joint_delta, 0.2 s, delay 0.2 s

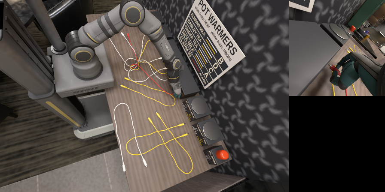R joints -2 49 -25 96 -36 27 107, 511 -230 845, 10 1 -99, 6 -100 0, 1, tips 15 29 90, 15 47 92, 5 38 53. Torso joints 571. Base. Camera 108 -474 1591, 26 34 -90, 94 -31 16

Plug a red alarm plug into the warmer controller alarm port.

R519508525475479517513499t501516492i504484489m500500500 B500500500
